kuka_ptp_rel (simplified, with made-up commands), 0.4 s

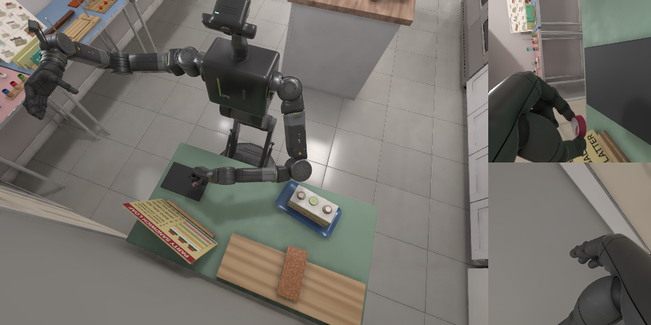R joints 69 73 -17 94 -81 60 -107, 478 -381 1473, 43 88 -17, 90 -43 5, 96, tips 15 -12 123, 21 106 124, 4 106 125, -13 107 122, -28 104 102. L joints 50 27 -65 101 -102 48 94, 438 -64 975, 57 -42 -70, 59 81 0, 11, tips 15 -28 125, 15 -65 125, 7 -43 72, -10 -41 64, -22 -39 57. Torso joints 389. Base. Camera 683 306 1993, -38 -17 -91, -37 93 -2

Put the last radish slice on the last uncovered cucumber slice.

R: PTP_REL {A1 -0.05, A2 0.02, A3 0.03, A4 -0.05, A5 0.06, A6 -0.01, A7 -0.07}
L: PTP_REL {A1 -3.03, A2 15.16, A3 5.41, A4 13.21, A5 2.26, A6 0.03, A7 4.02}
L: GRIP(8.0)
